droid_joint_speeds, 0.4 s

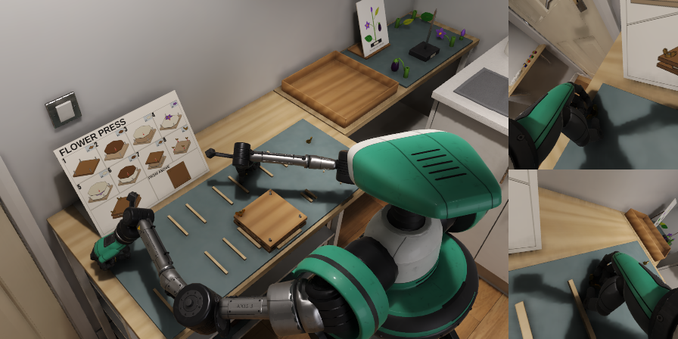R joints 70 3 -61 52 16 -95 92, 647 -79 7, 0 1 -100, 61 -79 -1, 14, tips 18 27 107, 17 68 107, 6 44 74, -10 40 66, -21 39 60. L joints 67 41 -57 61 29 -79 76, 647 429 8, -1 1 -100, -52 -85 0, 14, tips 17 -26 106, 17 -68 108, 6 -43 75, -10 -41 66, -21 -39 60. Torso joints 254. Base. Camera -199 653 1173, 52 -48 -71, -68 -73 0

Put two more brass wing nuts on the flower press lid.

[0.00, -0.02, 0.00, -0.06, -0.01, 0.04, 0.00, 0.84, -0.002, -0.003, 0.000, 0.000, 0.000, 0.000, 0.000, 0.000, 0.000, 0.000, 0.000, 0.000, 0.000, 0.000, 0.000, -0.01, -0.02, 0.00, -0.05, -0.01, 0.04, -0.01, 0.85, 0.000, 0.000, 0.000, 0.000, 0.000, 0.000, 0.000, 0.000, 0.000, 0.000, 0.000, 0.000, 0.000, 0.000, 0.000, -0.001, 0.000, 0.000, 0.000]
